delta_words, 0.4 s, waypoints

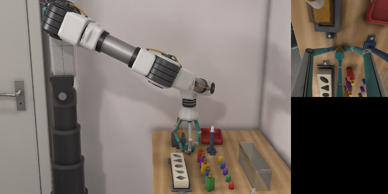R 184 670 1594, 0 100 0, 88 0 -47, 31, tips 0 -22 198, 19 11 199, -18 11 199. Base. Camera 684, 0 26 97, 100 0 0

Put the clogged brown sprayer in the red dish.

R up 16 tipaway 0 open 6t500498500i502501500m496501500 B500500500
